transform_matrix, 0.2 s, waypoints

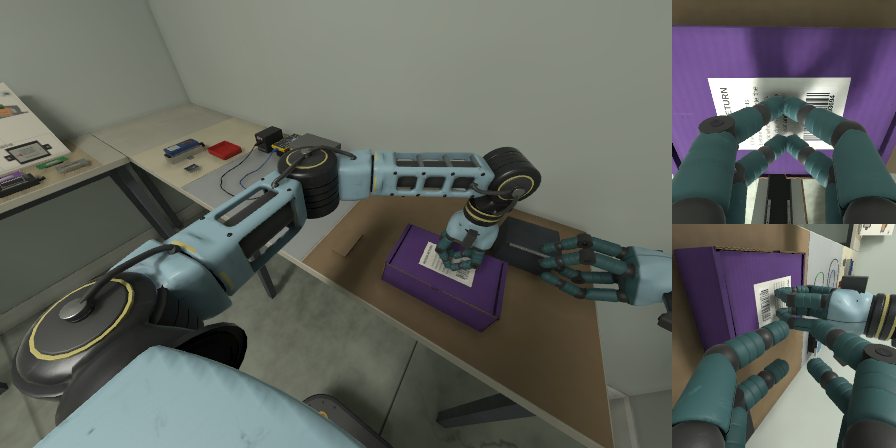R 515 -146 172, -1 87 -50, -1 50 87, 16, tips 19 -3 130, 19 29 131, -19 28 131, -19 -3 130. L 515 -7 93, 0 0 -100, 2 -100 0, 0, tips 18 5 131, 19 -6 131, -19 -3 130, -19 8 130. Base. Camera 121 44 510, 58 39 -72, 56 -83 0
right matrix: -1.000 -0.007 -0.014 0.515 -0.016 0.500 0.866 -0.146 0.001 0.866 -0.500 0.172; gripper: 0.016; thumb: 0.019 -0.003 0.130; index: 0.019 0.029 0.131; middle: -0.019 0.028 0.131; ring: -0.019 -0.003 0.130
left matrix: 1.000 0.019 0.001 0.515 0.019 -1.000 0.003 -0.007 0.001 -0.003 -1.000 0.093; gripper: 0.000; thumb: 0.018 0.005 0.131; index: 0.019 -0.006 0.131; middle: -0.019 -0.003 0.130; ring: -0.019 0.008 0.130
base: 0.000 0.000 0.000

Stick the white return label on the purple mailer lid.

right matrix: -1.000 -0.008 -0.013 0.515 -0.015 0.501 0.866 -0.145 0.000 0.866 -0.501 0.172; gripper: 0.015; thumb: 0.019 -0.004 0.129; ring: -0.019 -0.003 0.129
left matrix: 1.000 0.017 -0.001 0.515 0.017 -1.000 0.001 -0.035 -0.001 -0.001 -1.000 0.100; thumb: 0.018 -0.010 0.122; index: 0.019 0.019 0.116; middle: -0.019 0.018 0.116; ring: -0.019 -0.015 0.118
